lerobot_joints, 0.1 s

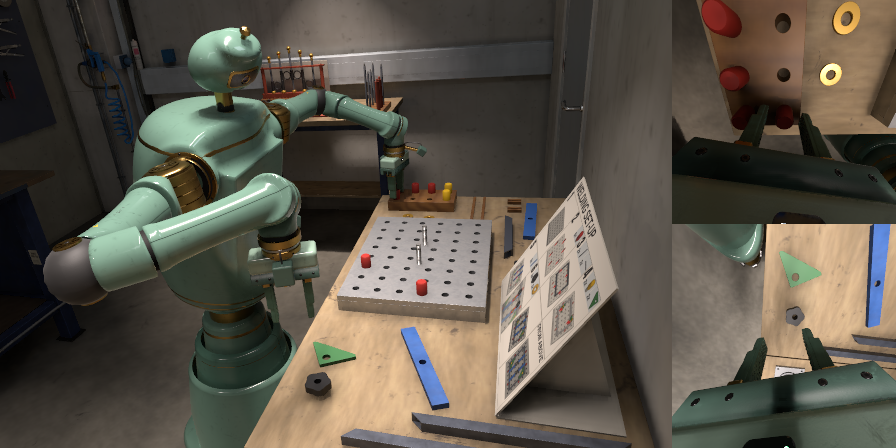R joints 109 86 -90 132 -124 117 -104, 360 -363 169, 1 0 -100, 93 36 1, 50. L joints 90 90 -93 115 112 -93 39, 382 459 57, 0 0 -100, -25 -97 0, 44. Torso joints 260. Base. Camera 695 -1043 674, -30 86 -42, 95 28 -10
{"right_j1.pos": 109.4, "right_j2.pos": 86.1, "right_j3.pos": -90.0, "right_j4.pos": 132.1, "right_j5.pos": -123.6, "right_j6.pos": 117.0, "right_j7.pos": -103.8, "right_grip.pos": 45, "left_j1.pos": 90.1, "left_j2.pos": 90.2, "left_j3.pos": -93.0, "left_j4.pos": 115.1, "left_j5.pos": 111.6, "left_j6.pos": -92.6, "left_j7.pos": 38.9, "left_grip.pos": 40, "t1.pos": 260.0, "forward.pos": 0.0, "left.pos": 0.0, "turn_left.pos": 0.0}

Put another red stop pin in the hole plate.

{"right_j1.pos": 109.4, "right_j2.pos": 86.1, "right_j3.pos": -90.0, "right_j4.pos": 132.0, "right_j5.pos": -123.6, "right_j6.pos": 117.0, "right_j7.pos": -103.8, "right_grip.pos": 45, "left_j1.pos": 89.4, "left_j2.pos": 90.0, "left_j3.pos": -93.4, "left_j4.pos": 114.9, "left_j5.pos": 110.5, "left_j6.pos": -91.1, "left_j7.pos": 38.4, "left_grip.pos": 40, "t1.pos": 260.1, "forward.pos": 0.0, "left.pos": 0.0, "turn_left.pos": 0.0}
